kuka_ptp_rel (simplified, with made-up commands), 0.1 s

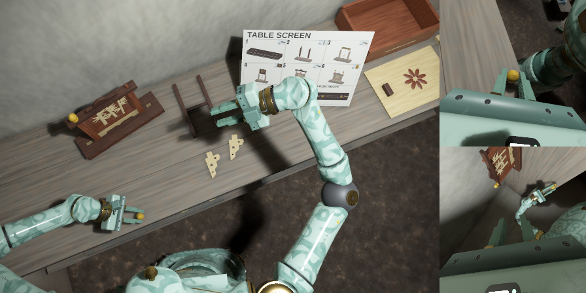R joints 94 45 -55 78 -74 96 45, 546 -155 388, -4 91 -40, -58 -35 -74, 30. L joints 97 62 -122 123 -73 39 -79, 344 142 36, -15 -69 -71, -98 20 1, 24. Torso joints 287. Base. Camera 243 -131 1212, 26 -2 -96, -10 -99 0

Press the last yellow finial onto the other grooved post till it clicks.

R: PTP_REL {A1 -0.06, A2 -0.01, A3 -0.01, A4 0.02, A5 0.00, A6 -0.05, A7 0.00}
L: PTP_REL {A1 1.86, A2 0.80, A3 0.37, A4 1.11, A5 -0.23, A6 1.18, A7 1.57}
L: GRIP(0.0)
